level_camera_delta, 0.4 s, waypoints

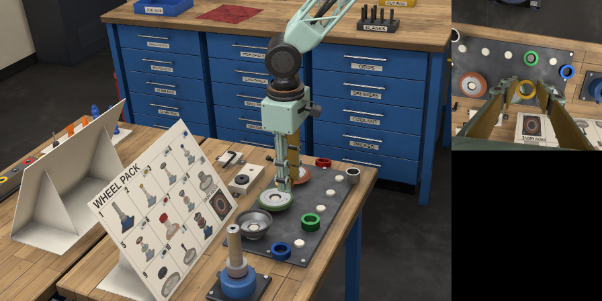R 88 839 1273, -1 100 1, -47 0 -88, 48. Camera 977, -5 50 86, 100 9 0

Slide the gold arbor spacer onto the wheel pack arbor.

R465470441499551500489
